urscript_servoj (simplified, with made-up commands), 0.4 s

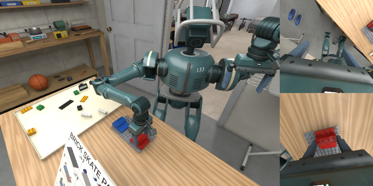R joints 80 45 -76 110 -94 98 2, 429 -175 45, 1 1 -100, 88 -47 0, 65. L joints -18 135 62 111 -37 100 -121, 295 192 321, 0 0 -100, 0 -100 0, 110. Torso joints 267. Base. Camera 825 -71 626, -77 -21 -60, -26 97 0
right: servoj([1.3971, 0.7842, -1.3250, 1.9223, -1.6487, 1.7181, 0.0397])
right: rq_move(105)
left: servoj([-0.3226, 2.3599, 1.0891, 1.9356, -0.6427, 1.7477, -2.1206])
left: rq_move(0)
set_torso([0.267])
set_base([0.000, 0.000, 0.0000])

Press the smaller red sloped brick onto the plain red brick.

right: servoj([1.4182, 0.7802, -1.3115, 1.9199, -1.6237, 1.7437, 0.0436])
right: rq_move(86)
left: servoj([-0.3221, 2.3603, 1.0892, 1.9346, -0.6423, 1.7487, -2.1209])
set_base([0.000, 0.000, -0.0002])
